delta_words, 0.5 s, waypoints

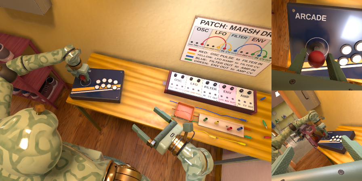R 30 570 175, -72 12 69, 68 33 65, 110. L -321 796 495, 0 100 -1, 97 0 -25, 46. Base. Camera 897, -2 89 46, 100 2 0

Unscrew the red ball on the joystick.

R right 0 L down 1 cw 63 tipright 1 B500500500
